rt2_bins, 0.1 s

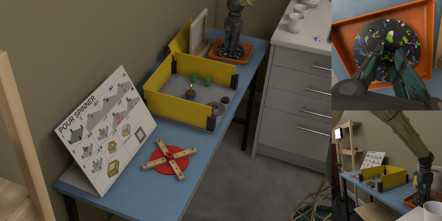R 742 -526 37, 0 0 -100, 89 -45 0, 24. Base. Camera 331 1327 1173, 30 -71 -64, -92 -38 -1

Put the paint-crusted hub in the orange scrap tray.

0 128 128 126 128 129 128 251 128 128 128
